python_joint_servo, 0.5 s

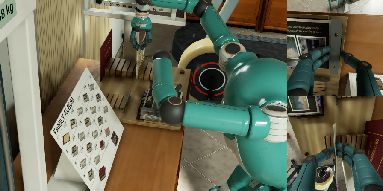R joints 104 108 -62 98 108 -103 35, 429 -475 187, 0 0 -100, 96 -28 0, 0, tips 0 -8 144, 12 7 146, -12 7 146. L joints 118 18 -69 90 93 -93 -10, 387 -141 70, -3 -4 -100, 29 96 -5, 23, tips 0 21 146, 12 -20 147, -12 -20 147. Torso joints 392. Base. Camera 691 1389 1104, -13 -84 -53, -99 12 5
right.servo_j([1.808, 1.892, -1.079, 1.706, 1.885, -1.794, 0.607])
right.gripper.move(0.000)
right.move_thumb(0.000, -0.008, 0.144)
right.move_index(0.012, 0.007, 0.146)
right.move_middle(-0.012, 0.007, 0.146)
left.servo_j([2.067, 0.322, -1.199, 1.570, 1.631, -1.628, -0.166])
left.gripper.move(0.023)
left.move_thumb(0.000, 0.021, 0.146)
left.move_index(0.012, -0.020, 0.147)
left.move_middle(-0.012, -0.020, 0.147)
torso.move(0.392)
base.move(0.000, 0.000, 0.000)

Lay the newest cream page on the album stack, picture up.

right.servo_j([2.003, 1.724, -1.100, 1.736, 1.921, -1.905, 0.927])
right.move_thumb(0.000, 0.011, 0.133)
right.move_index(0.012, -0.008, 0.138)
right.move_middle(-0.012, -0.009, 0.138)
left.servo_j([2.098, 0.359, -1.111, 1.626, 1.643, -1.596, -0.041])
left.gripper.move(0.088)
left.move_thumb(0.000, 0.056, 0.146)
left.move_index(0.012, -0.054, 0.147)
left.move_middle(-0.012, -0.055, 0.146)
